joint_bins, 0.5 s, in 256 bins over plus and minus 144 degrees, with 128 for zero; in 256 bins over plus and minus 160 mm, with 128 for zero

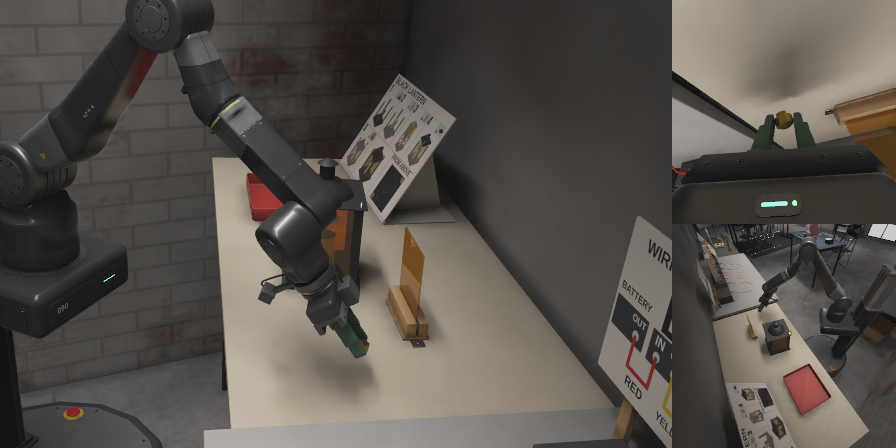R joints 0 51 75 34 27 -45, 714 -1 68, 49 25 -83, -32 94 9, 27. Torso joints 430. Base. Camera 1028 -965 738, -33 85 -42, 92 39 8

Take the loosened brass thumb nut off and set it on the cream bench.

129 132 127 132 126 123 97 128 128 128 128
